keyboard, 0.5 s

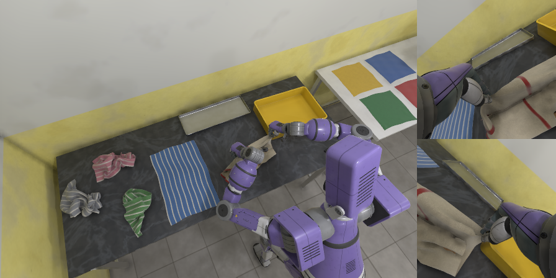R 380 1177 685, 0 100 0, -57 0 82, 0, tips 13 38 125, 22 52 126, 3 52 127, -12 47 121. L 166 1145 539, 1 100 0, 57 0 -82, 0, tips 14 -38 125, 17 -50 125, 5 -49 125, -12 -47 122. Base. Camera 1308, 0 87 49, 100 0 0

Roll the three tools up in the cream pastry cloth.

R> d20 r3 s33 k1 l1 L> d17 f4 s41 k1 e1 l1
